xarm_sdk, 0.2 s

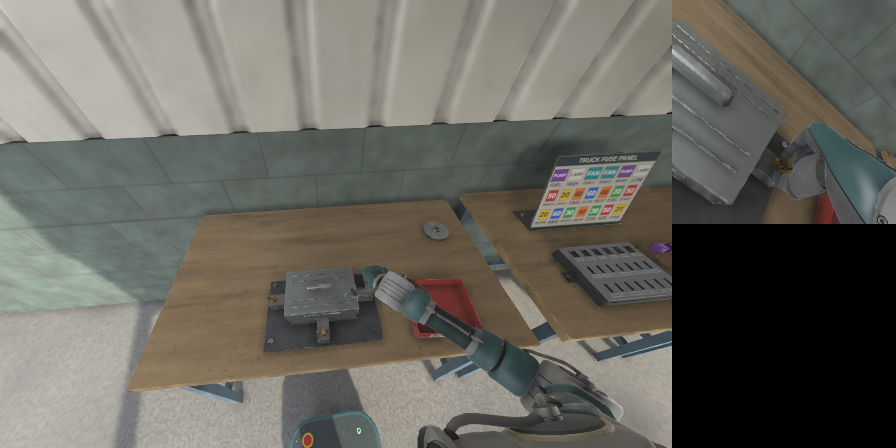R 458 -168 881, 0 -1 -100, 100 3 0, 4, tips 15 34 124, 15 63 125, 6 44 74, -10 40 65, -21 40 59. Base. Head -8 47. Camera 131 -15 1569, 68 -9 -73, -14 -99 0
arm.set_servo_cartesian([457.5, -168.0, 881.5, 180.0, 0.5, 91.6])
arm.set_gripper_position(37)
arm.move_thumb(15.1, 34.5, 124.4)
arm.move_index(15.4, 63.5, 125.4)
arm.move_middle(6.0, 43.8, 73.6)
arm.move_ring(-9.9, 40.2, 65.4)
arm.move_little(-21.4, 39.6, 59.0)
base.move(0.0, 0.0, 0.0)
head.move(-8.1, 46.9)

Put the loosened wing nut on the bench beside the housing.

arm.set_servo_cartesian([457.7, -167.9, 895.9, 179.9, 0.4, 91.8])
arm.set_gripper_position(0)
arm.move_thumb(15.9, 46.3, 120.6)
arm.move_index(17.0, 49.8, 121.5)
arm.move_middle(6.0, 43.8, 70.6)
arm.move_ring(-9.9, 40.2, 63.0)
arm.move_little(-20.4, 39.6, 56.0)
base.move(0.1, -0.1, 0.0)
